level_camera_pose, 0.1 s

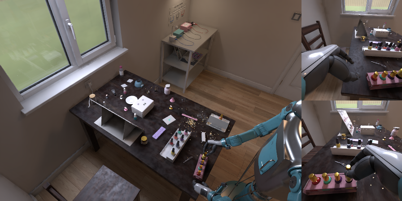R 403 1199 665, -48 76 -43, -66 1 75, 6, tips 16 31 124, 16 57 125, 7 45 62. L 307 1166 442, 15 74 66, 98 0 -22, 21, tips 15 -21 124, 15 -73 126, 7 -43 74. Base. Camera 2058, 0 71 71, 100 0 0
R601800416452576457434501575006t500500500i500500500m500500500 L577792360515574566598500478021t500500500i500500500m500500500 B500500500

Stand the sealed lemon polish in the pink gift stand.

R600802417452576457434501575000t502513497i502488496 L577792360515574566598500478022i500501500
